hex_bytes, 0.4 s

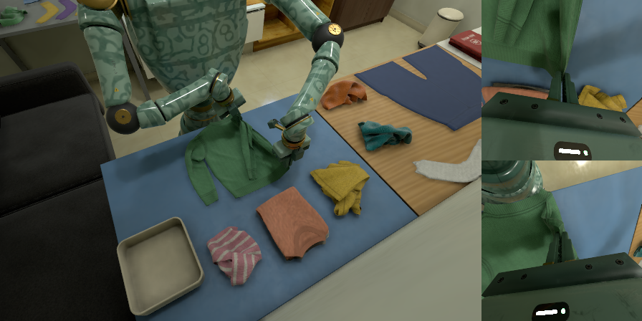R 4 678 662, 36 91 18, 81 -40 42, 3. L 175 679 450, 6 100 0, 88 -5 47, 5. Base. Camera 746, 2 83 56, 100 -2 0

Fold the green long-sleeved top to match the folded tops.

7FF7D283C7B67FF7FEFF580869681E693768846F02800800800
